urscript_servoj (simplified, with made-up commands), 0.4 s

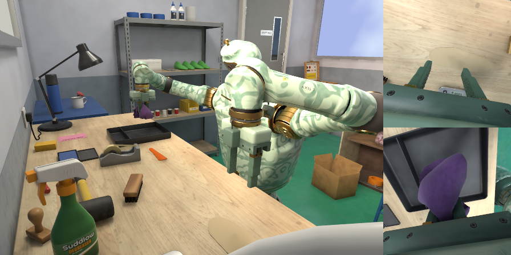R joints 120 68 -82 112 -128 138 85, 456 -338 1014, 1 1 -100, -100 0 -1, 18. L joints 153 66 -119 97 157 -129 74, 481 406 1050, 0 -1 -100, 2 100 -1, 62. Torso joints 204. Base. Camera 827 795 1319, -47 -83 -30, -87 49 0
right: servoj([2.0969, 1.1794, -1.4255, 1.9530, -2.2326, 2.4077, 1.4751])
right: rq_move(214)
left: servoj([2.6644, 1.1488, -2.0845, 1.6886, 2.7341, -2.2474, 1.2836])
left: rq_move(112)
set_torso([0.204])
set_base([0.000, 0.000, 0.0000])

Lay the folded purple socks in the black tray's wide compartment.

right: servoj([2.1356, 1.2579, -1.4732, 1.9191, -2.2760, 2.4354, 1.3361])
right: rq_move(233)
left: servoj([2.6639, 1.1486, -2.0846, 1.6882, 2.7332, -2.2475, 1.2832])
set_base([0.000, 0.000, -0.0001])
